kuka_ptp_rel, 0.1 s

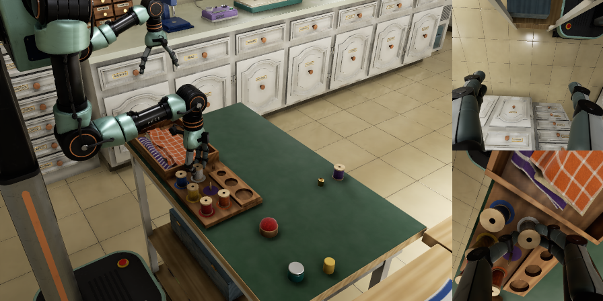R joints -11 -3 108 -3 -97 -36, 357 -224 57, 0 0 -100, 82 57 0, 24, tips 0 -20 146, 12 19 147, -12 22 147. L joints 18 17 91 17 -109 0, 505 338 162, 0 0 -100, -100 0 0, 126, tips 0 75 145, 12 -74 147, -12 -74 146. Torso joints 872. Base. Camera -117 -1169 827, 44 71 -56, 84 -54 -2

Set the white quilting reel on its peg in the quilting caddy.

R: GRIP(9.0)
